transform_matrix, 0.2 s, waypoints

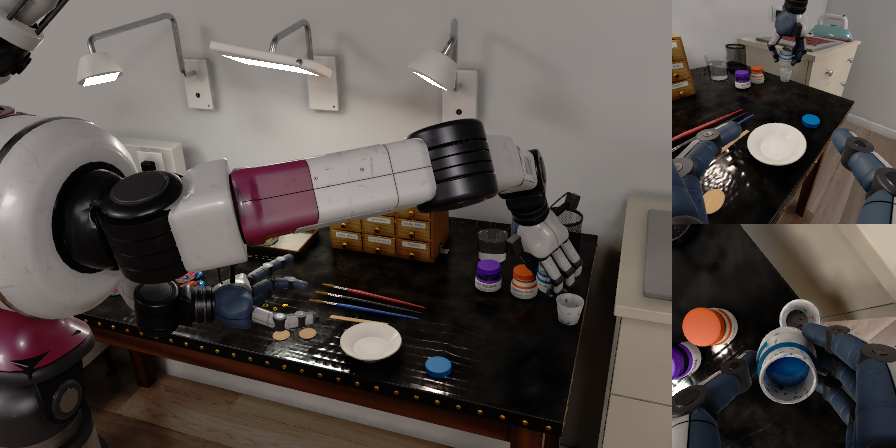R 633 -608 98, 28 -22 -93, -58 -81 2, 43, tips 0 -29 145, 23 24 146, 0 32 147, -23 23 145. L 382 -246 135, 57 -81 -14, -82 -57 0, 80, tips 0 52 145, 23 -102 129, 0 -45 146, -23 -102 129. Camera -447 -709 757, 80 38 -46, 39 -92 -7
right matrix: 0.766 -0.580 0.277 0.633 -0.536 -0.814 -0.223 -0.608 0.355 0.023 -0.935 0.098; gripper: 0.043; thumb: 0.000 -0.029 0.145; index: 0.023 0.024 0.146; middle: 0.000 0.032 0.147; ring: -0.023 0.023 0.145
left matrix: 0.084 -0.819 0.567 0.382 -0.115 -0.574 -0.811 -0.246 0.990 0.003 -0.143 0.135; gripper: 0.080; thumb: 0.000 0.052 0.145; index: 0.023 -0.102 0.129; middle: 0.000 -0.045 0.146; ring: -0.023 -0.102 0.129

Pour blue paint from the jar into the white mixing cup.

right matrix: 0.689 -0.625 0.368 0.671 -0.534 -0.780 -0.326 -0.637 0.491 0.029 -0.871 0.098; gripper: 0.029; thumb: 0.000 -0.014 0.140; index: 0.023 0.019 0.145; middle: 0.000 0.016 0.144; ring: -0.023 0.019 0.145
left matrix: 0.084 -0.819 0.567 0.382 -0.115 -0.573 -0.811 -0.246 0.990 0.003 -0.142 0.135; gripper: 0.072; thumb: 0.000 0.051 0.145; index: 0.023 -0.102 0.130; middle: 0.000 -0.039 0.146; ring: -0.023 -0.102 0.130
